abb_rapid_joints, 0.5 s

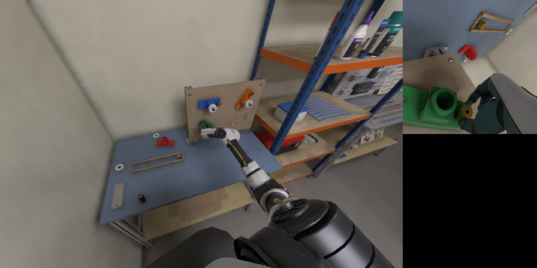R joints 16 32 88 69 -37 -151, 634 -388 1013, 98 -21 0, 19 87 -46, 10, tips 16 28 125, 16 62 126, 6 45 70, -9 41 62, -22 40 57. Torso joints 434. Base. Head -30 42. Camera 65 -46 1544, 64 -37 -67, -50 -87 0
MoveAbsJ [16.1,31.7,87.6,69.1,-37.3,-150.7], vmax, fine, tool0;
g_MoveTo 9.9;
Set_thumb [15.6,28.4,125.0];
Set_index [16.5,61.9,125.5];
Set_middle [6.5,44.7,70.3];
Set_ring [-9.4,40.9,61.6];
Set_little [-21.7,40.0,56.7];
Set_torso [434.2];
Set_base [0.0,0.0,0.0];
Set_head [-29.9,41.9];

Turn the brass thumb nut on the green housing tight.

MoveAbsJ [16.0,31.8,87.6,69.2,-37.2,-150.7], vmax, fine, tool0;
g_MoveTo 17.1;
Set_thumb [8.9,24.5,124.4];
Set_index [20.3,66.0,125.6];
Set_middle [6.5,44.7,69.6];
Set_ring [-9.5,40.9,62.1];
Set_little [-21.5,40.0,56.9];
